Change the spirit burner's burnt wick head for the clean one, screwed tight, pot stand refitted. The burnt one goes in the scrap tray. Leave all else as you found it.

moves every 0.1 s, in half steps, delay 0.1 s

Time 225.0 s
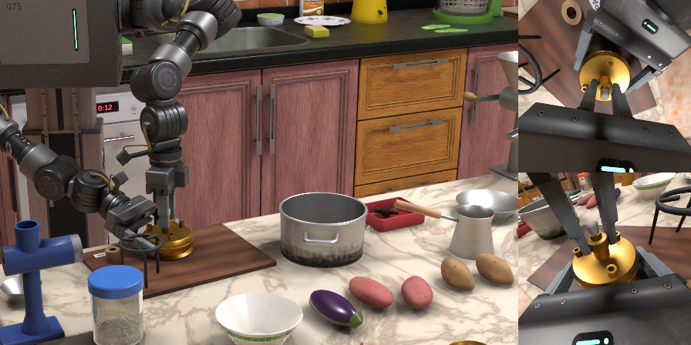C519 R456678661582533453450500413105e347623711 L454668662500600500533500595026e476567711

L500500500500548500500
L500500500500520500500
hold
hold
hold
L500500500500472500500
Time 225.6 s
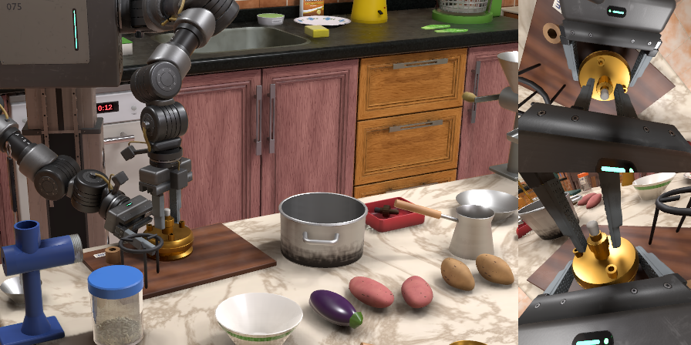C519 R456678661582533453450500413105e347623711 L454668662500600500559500581037e474564710

L500500500500442500500
L500500500500410500500
L500498500500394500500
L500500500500382500500
L500500500500380500500
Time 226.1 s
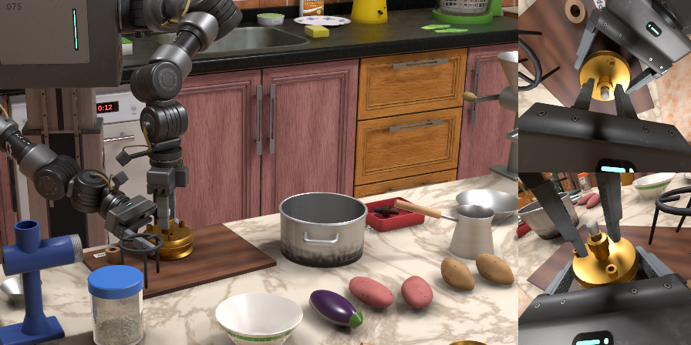C519 R456678661582533453450500413105e346623711 L454668662500600500509500600037e476568711

L499500502500380500500
L500500500500380500500
L500500500500380500500
L500500500500380500500
L499500502500378500500e502512504
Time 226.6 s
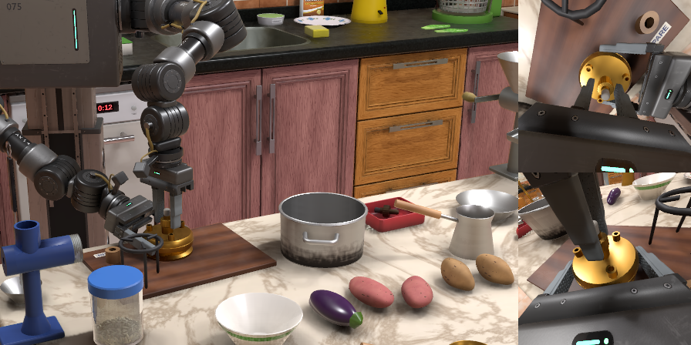C519 R456678661582533453450500413105e346623711 L454668662500600500414500551037e480576712

L500500500500380500500
L500498500500380500500e498500499
Re498502499 L500500500501380498500e498500499
L500500500501380498500e499492497
L499504502501380498500
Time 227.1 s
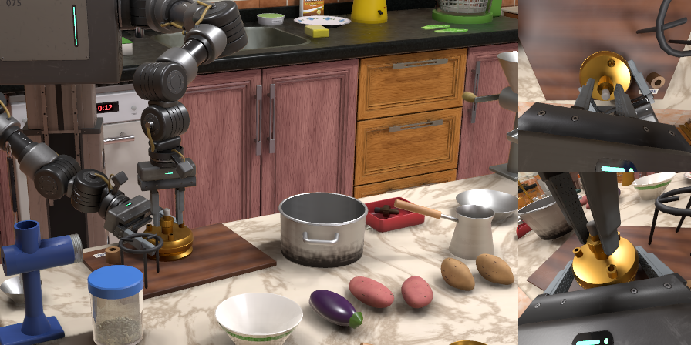C519 R456678661582533453450500413105e347624711 L454669662500600500413500451037e480577712

L498496499500380500500e502498501
L500500500500378500500e500500500
L502498501500380500500e500492500
L500500500500380500500
L498500499500380500500e500498500
